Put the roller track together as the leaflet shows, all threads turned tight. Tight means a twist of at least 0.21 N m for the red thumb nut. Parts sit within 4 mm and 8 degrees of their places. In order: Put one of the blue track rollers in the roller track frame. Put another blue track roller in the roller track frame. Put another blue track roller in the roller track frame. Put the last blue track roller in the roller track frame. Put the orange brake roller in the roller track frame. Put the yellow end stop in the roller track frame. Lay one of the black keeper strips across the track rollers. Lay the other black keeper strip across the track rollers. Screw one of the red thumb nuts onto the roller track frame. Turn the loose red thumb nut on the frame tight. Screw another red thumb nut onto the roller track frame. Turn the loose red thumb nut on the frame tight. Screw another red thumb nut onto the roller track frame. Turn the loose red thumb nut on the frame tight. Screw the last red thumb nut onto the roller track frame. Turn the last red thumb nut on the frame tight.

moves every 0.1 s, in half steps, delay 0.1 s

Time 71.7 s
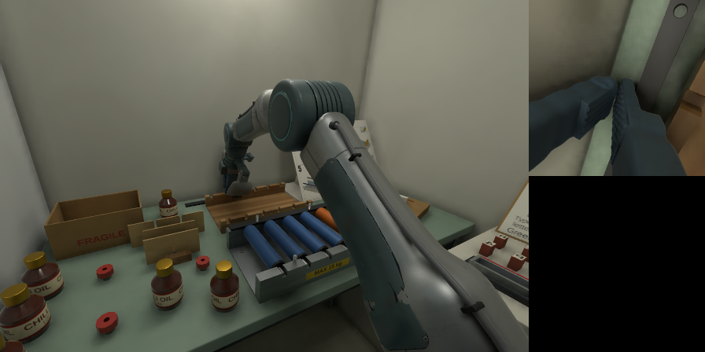C520 R468591454478588541542547422003e520508345

R498516503
R500514500
hold
R501506498
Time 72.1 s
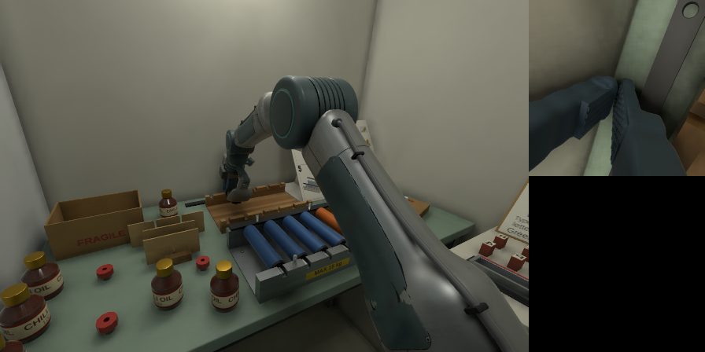C520 R467594455476587544540550423003e520508345

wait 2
R505504492497500498500
R508504484493500496500
R511504479487500491500
R511506479479500489500
R510506480475500486500
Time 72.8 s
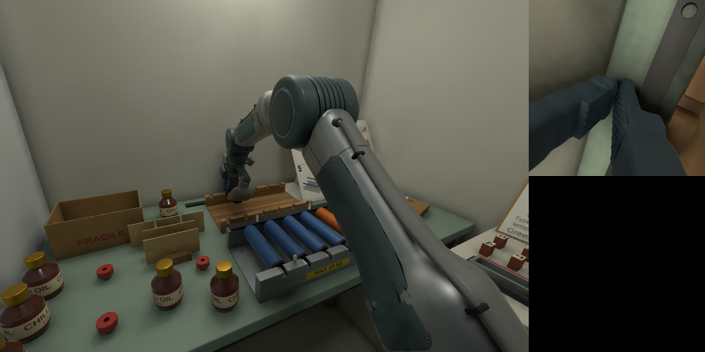C520 R469594452480591537543542420003e520510346

R510506480475500486500
R507506485484500492500
hold
hold
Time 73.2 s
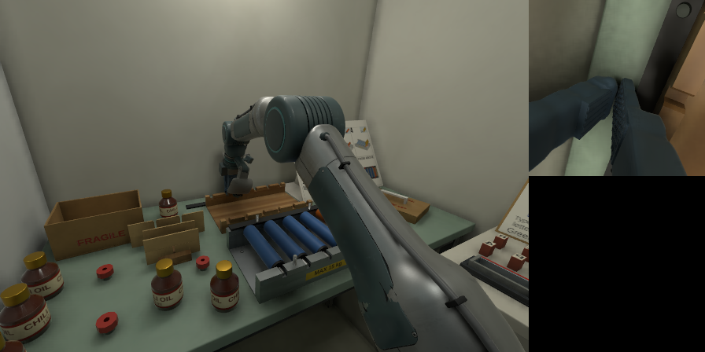C520 R470594450487596525545528415003e518515349

R504498491495500497500
R504492491492500495500
R504490491492500495500
R505494489492500495500
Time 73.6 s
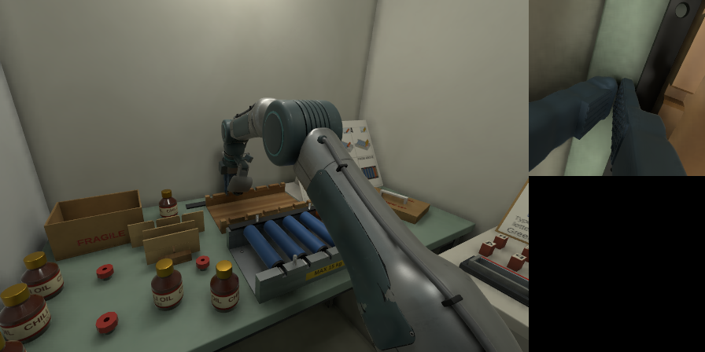C520 R470592450488597522546525415003e517518351

R505498489489500495500
R506502487489500495500
R508504488492500495500
R508504488492500495500
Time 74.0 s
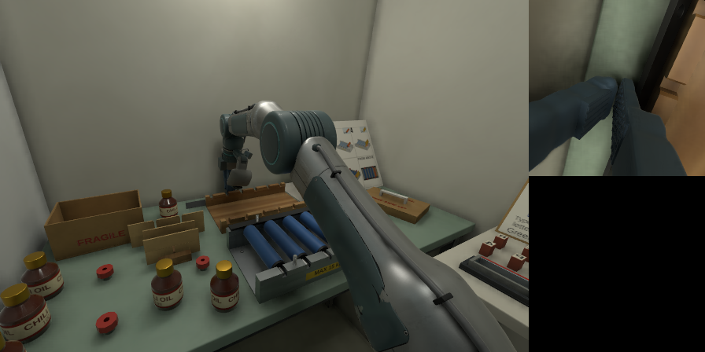C520 R471590448492598516547518413003e516522353

R505506492492502497500
R504506493494502498500
R503506495497500498500
hold
